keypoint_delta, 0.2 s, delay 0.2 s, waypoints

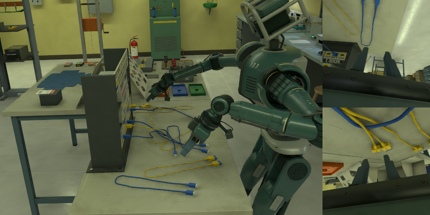R -90 700 1930, -54 71 46, -64 1 -77, 35. L 65 556 1016, -56 82 15, -26 -1 -97, 37. Base. Camera 1615, -1 37 93, 100 3 0

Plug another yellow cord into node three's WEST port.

R490514504496512475524512509 L499500500 B500500500
